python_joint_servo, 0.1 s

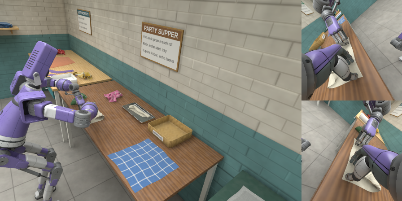R joints 117 56 -103 119 91 -40 -28, 434 -83 18, 9 2 -100, 9 100 2, 40, tips 15 19 125, 21 75 125, 4 74 125, -12 75 121. L joints 91 57 -70 118 88 -56 -33, 437 101 18, 8 -1 -100, -8 100 -1, 41, tips 15 -19 124, 21 -75 125, 4 -75 125, -13 -75 122. Torso joints 343. Base. Camera -12 -1414 937, 57 68 -46, 79 -61 7
right.servo_j([2.043, 0.969, -1.790, 2.082, 1.595, -0.690, -0.489])
right.gripper.move(0.040)
right.move_thumb(0.015, 0.019, 0.125)
right.move_index(0.021, 0.075, 0.125)
right.move_middle(0.004, 0.074, 0.125)
right.move_ring(-0.012, 0.075, 0.121)
left.servo_j([1.587, 0.987, -1.227, 2.057, 1.527, -0.986, -0.582])
left.gripper.move(0.041)
left.move_thumb(0.015, -0.019, 0.124)
left.move_index(0.021, -0.075, 0.125)
left.move_middle(0.004, -0.075, 0.125)
left.move_ring(-0.013, -0.075, 0.122)
torso.move(0.343)
base.move(0.000, 0.000, 0.000)

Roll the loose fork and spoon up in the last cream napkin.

right.servo_j([2.038, 0.967, -1.791, 2.079, 1.593, -0.687, -0.492])
left.servo_j([1.583, 0.986, -1.228, 2.054, 1.525, -0.983, -0.587])
left.gripper.move(0.040)
left.move_index(0.020, -0.075, 0.126)
left.move_middle(0.004, -0.075, 0.126)
